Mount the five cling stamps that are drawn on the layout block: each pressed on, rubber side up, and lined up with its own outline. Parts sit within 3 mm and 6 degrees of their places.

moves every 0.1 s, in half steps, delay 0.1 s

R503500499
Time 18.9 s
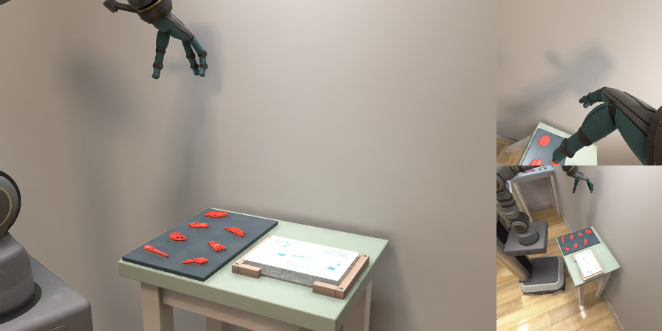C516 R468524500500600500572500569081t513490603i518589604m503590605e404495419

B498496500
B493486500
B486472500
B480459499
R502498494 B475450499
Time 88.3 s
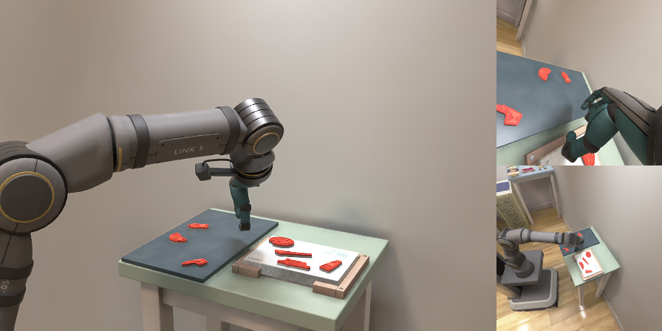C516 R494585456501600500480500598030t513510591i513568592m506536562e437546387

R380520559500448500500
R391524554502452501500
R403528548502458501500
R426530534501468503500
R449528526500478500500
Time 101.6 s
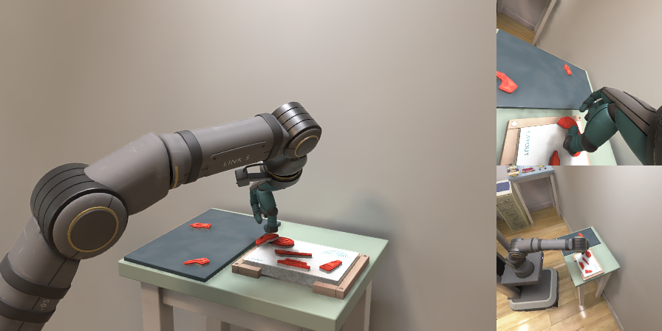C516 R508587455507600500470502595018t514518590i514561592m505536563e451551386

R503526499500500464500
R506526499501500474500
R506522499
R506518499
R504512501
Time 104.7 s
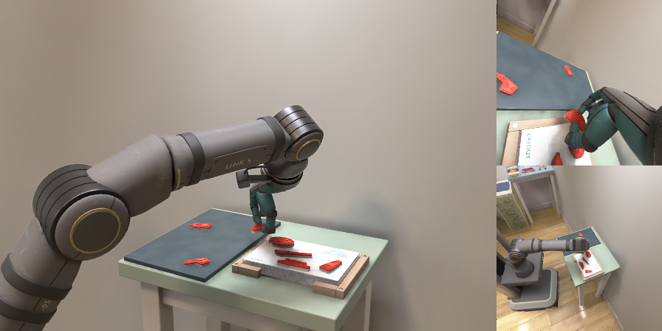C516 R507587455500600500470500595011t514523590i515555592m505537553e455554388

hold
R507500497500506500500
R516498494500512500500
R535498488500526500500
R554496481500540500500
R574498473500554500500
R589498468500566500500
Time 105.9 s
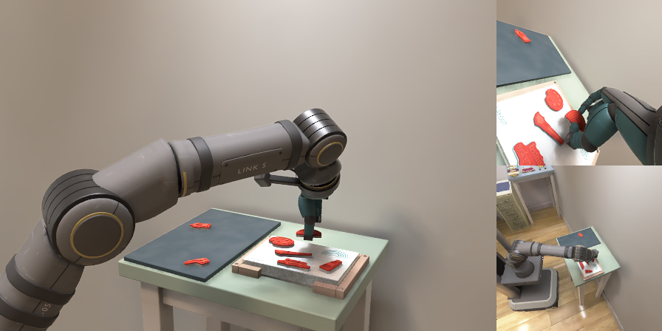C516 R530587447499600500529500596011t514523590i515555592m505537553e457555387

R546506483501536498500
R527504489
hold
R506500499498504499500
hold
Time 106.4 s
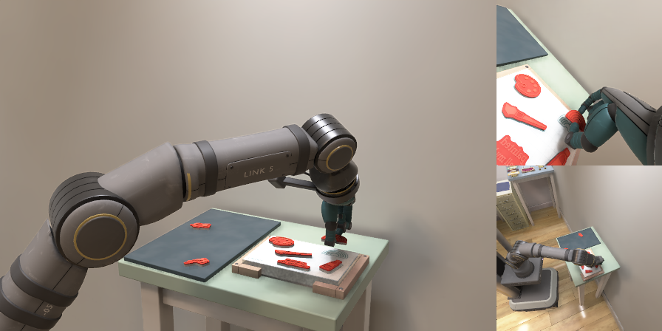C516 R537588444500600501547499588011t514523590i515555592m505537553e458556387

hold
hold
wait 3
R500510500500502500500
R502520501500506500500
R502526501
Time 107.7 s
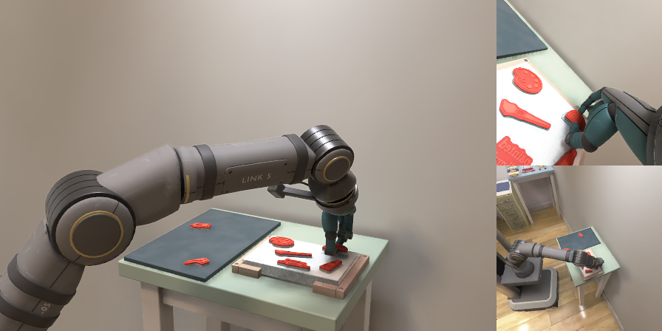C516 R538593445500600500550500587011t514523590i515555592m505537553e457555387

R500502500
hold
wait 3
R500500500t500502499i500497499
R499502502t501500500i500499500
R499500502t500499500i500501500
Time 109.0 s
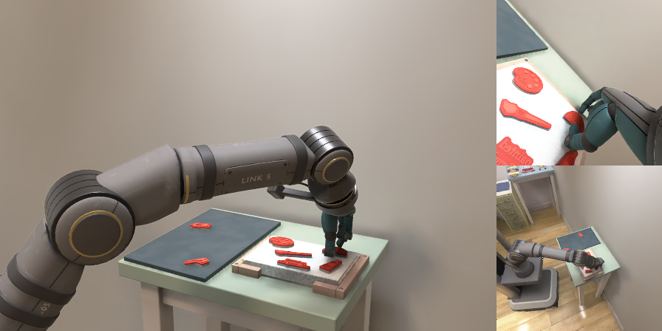C516 R538592445500600500549500587016t514519591i515558591m505537553e457555388

Rt500501500i499501500m500499506
Rm500499506
Rm500500505
Rm500500504
Rt500503500i500497500
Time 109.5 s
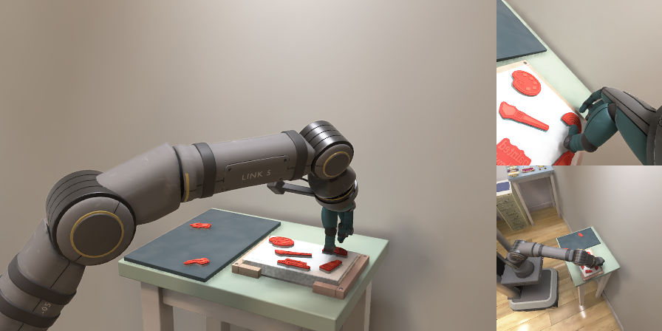C516 R538591445500600500549500587016t514519591i514559591m505536560e457555388

R501498498t501505500i501495500
R504496498
Ri500495500
R505496496t500502500i500495500
R504496498
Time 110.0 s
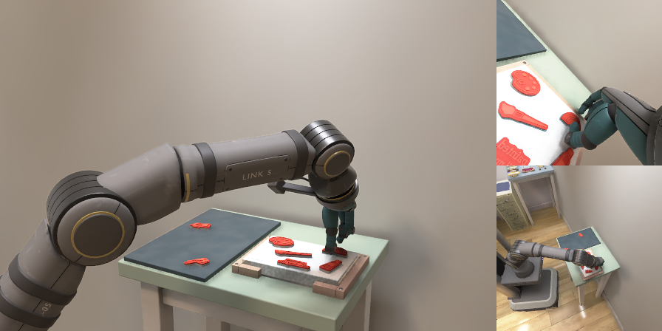C516 R538591445500600500550500587008t515524591i515553592m505536562e457556388

R505496496t500502500i501495500
R505498496t500503500i501495500
R505500496i501495500
R505502496t500503500i501495500
R504506498t500503500i500495500
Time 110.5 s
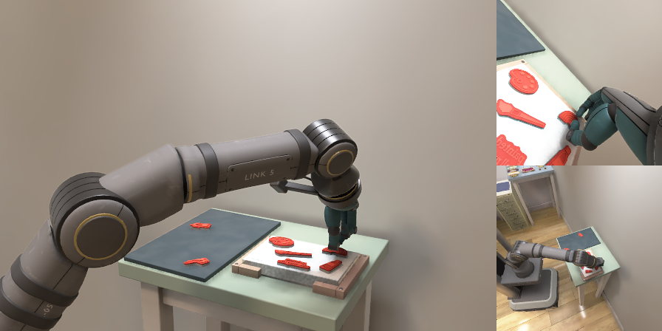C516 R539590444500600500549500587002t515527591i516547592m505536562e458556388

R504512498t500504500
R503518499t500504500
R500526500t500505500
R500528500t500505500
R500526500
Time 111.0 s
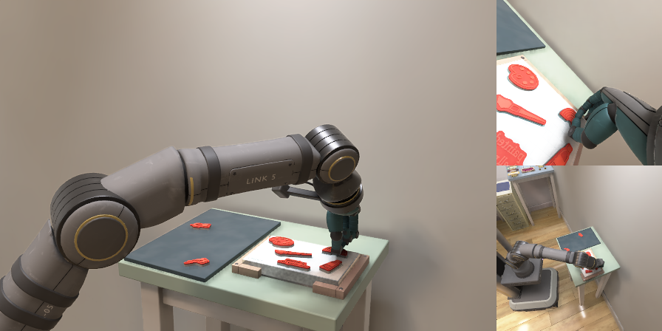C516 R539592444501600501550499587000t515533590i516543591m505536562e458556387

Rt500504500
Rt500502499i500497499
Rt501509495i502490495m500500498
Rt503515490i504485490m500500497
Rt503517488i504483488
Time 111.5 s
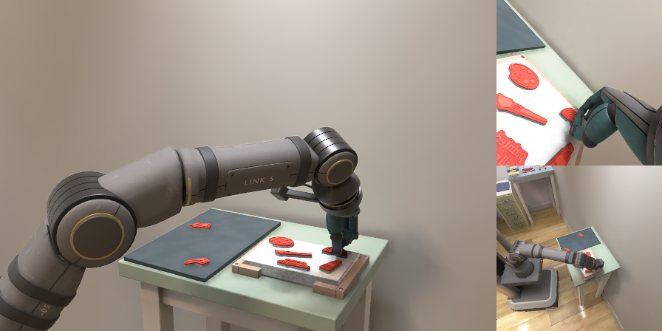C516 R539593444501600501550498587000t515535589i516543590m505536560e458556387

Rm500500497
R500520500i504484489m500500497
R500504500
R497486501m500500497
R488486507
R478490511m500500497
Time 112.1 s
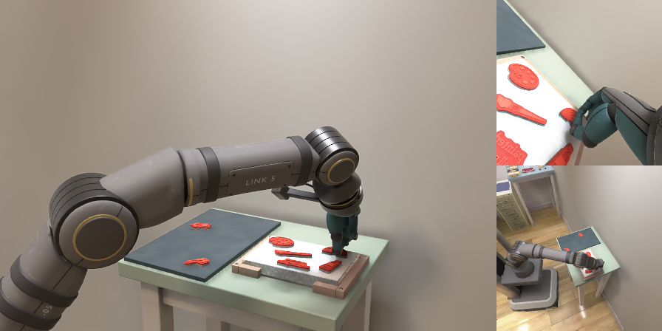C516 R538592444500600500550500587000t515535590i516542590m506537555e458556387

R478500511500500500500t503518487i504483487
R484512509m500501498
R495522504
R499526502i504483486m500501499
R500524500t503519486
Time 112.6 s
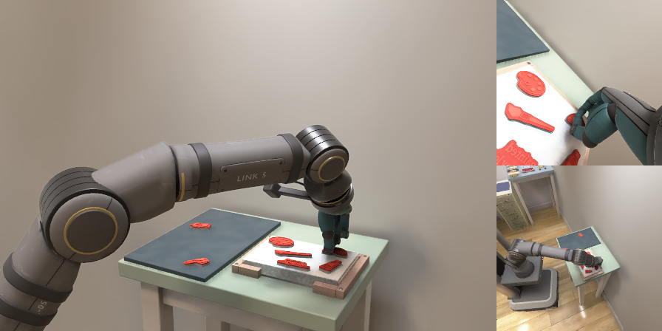C516 R536592445500600501550499587000t515535590i516542591m506537553e456554387

Rt503519487
R500524500
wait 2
Ri504483487
R500520500t503518488i504483488
R500504500t502509501i501492501m500500502
R500480500t500484515i497521516m500500504
R494444498t497460514i496542514m500498507
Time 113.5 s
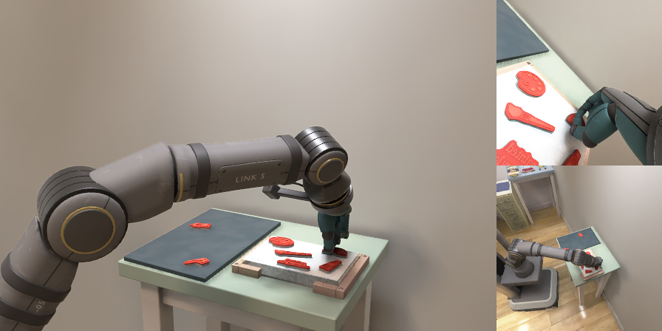C516 R536591445500600501550499587000t514534594i516542594m506537554e455554387

R486412495t498458510i497548509m500499507
R470392487t497462500i499546497
R450376478500498500500t500482497i501517496m500501503
R426394469t501493498i501503499
R413420465500496500500t501499500i500497502
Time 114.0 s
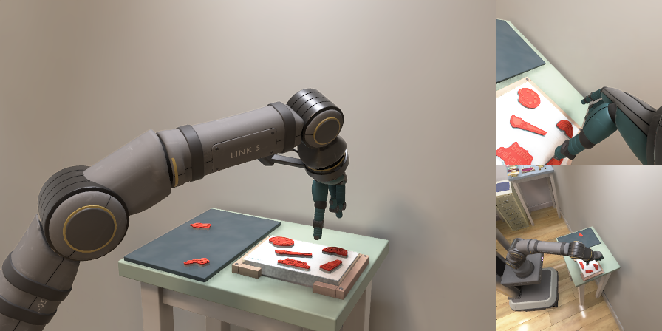C516 R531575443500600500549500587063t512490603i513593602m506537561e453552387

R409452463
R418476464499496502500
R436492473
R455502481
hold
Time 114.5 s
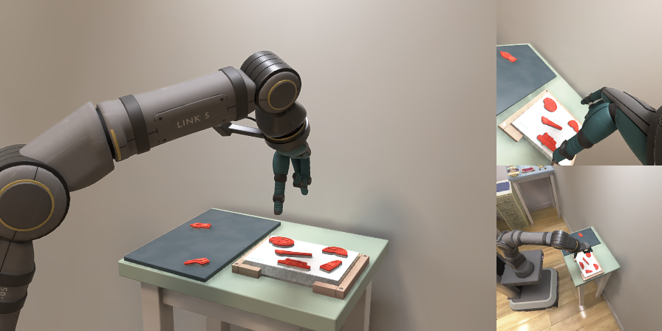C516 R516567437500600500547500588061t513490603i513589604m506537562e438545382

hold
R497500498
hold
hold
hold
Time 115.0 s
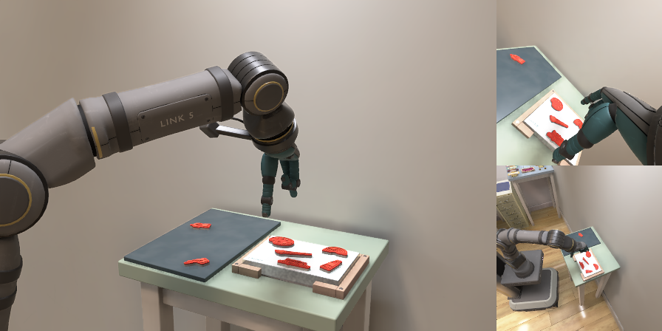C516 R514568436499600500547500588061t513490603i513589604m506537562e436545382

hold
hold
hold
hold
hold
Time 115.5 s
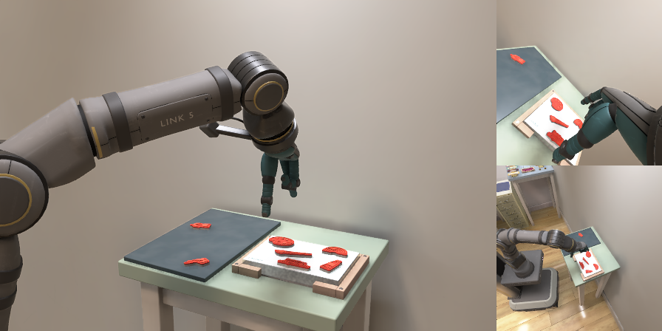C516 R514568436499600500547500588061t513490603i513589604m506537562e436545382

hold
hold
hold
hold
hold
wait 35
done
